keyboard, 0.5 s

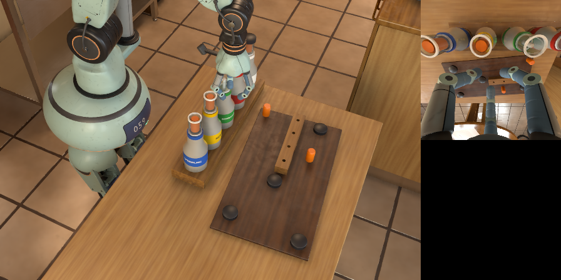R 68 883 930, 0 100 0, 83 0 56, 38, tips 0 -27 147, 23 14 147, -24 13 147. Base. Camera 1145, 1 76 65, 100 -1 0

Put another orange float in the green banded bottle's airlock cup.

> d111 f49 s16
